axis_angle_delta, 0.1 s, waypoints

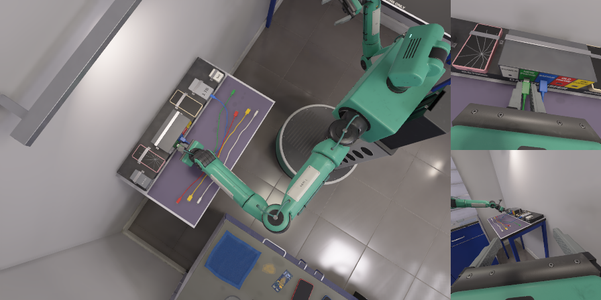R 440 -225 1055, 40 92 -7, 92 -40 -2, 110. L 561 680 910, 72 11 -69, 15 -99 0, 16. Base. Camera 243 712 2238, 11 -12 -99, -75 -66 -1

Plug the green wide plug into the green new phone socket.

right position: 0.0 0.0 0.0; rotation: 0.72 -0.69 0.00 0.1
left position: 0.8 0.1 0.1; rotation: 0.15 0.06 0.99 0.4; gripper: 0.0
base: 0.0 0.0 0.0
